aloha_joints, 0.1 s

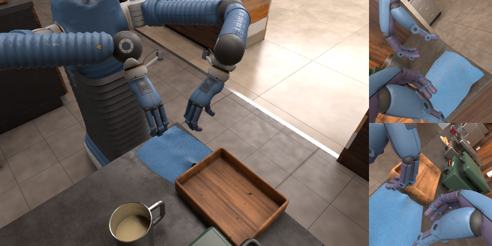R joints 136 39 -112 105 83 -75 75, 765 -159 1056, -3 -1 -100, 99 -17 -3, 60, tips 15 5 143, 23 80 142, 6 80 142, -11 81 138. L joints 111 24 -86 77 116 -73 -38, 832 -12 1027, 4 7 -100, -1 100 7, 63, tips 15 -2 144, 23 -80 142, 6 -80 142, -11 -80 138. Torso joints 223. Camera 1292 -465 1651, -55 44 -71, 65 76 -2
[1.937, 0.425, -1.500, 1.337, 2.032, -1.272, -0.663, 0.54, 0.015, -0.002, 0.144, 0.023, -0.080, 0.142, 0.006, -0.080, 0.142, -0.011, -0.080, 0.138, 2.372, 0.688, -1.954, 1.841, 1.442, -1.309, 1.309, 0.51, 0.015, 0.005, 0.143, 0.023, 0.080, 0.142, 0.006, 0.080, 0.142, -0.011, 0.081, 0.138, 0.223]

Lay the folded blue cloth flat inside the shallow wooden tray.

[1.954, 0.442, -1.515, 1.383, 2.023, -1.243, -0.634, 0.54, 0.015, -0.002, 0.144, 0.023, -0.080, 0.143, 0.006, -0.080, 0.142, -0.010, -0.080, 0.138, 2.354, 0.698, -1.942, 1.817, 1.446, -1.255, 1.133, 0.51, 0.015, 0.003, 0.143, 0.023, 0.080, 0.142, 0.006, 0.079, 0.142, -0.011, 0.081, 0.138, 0.222]
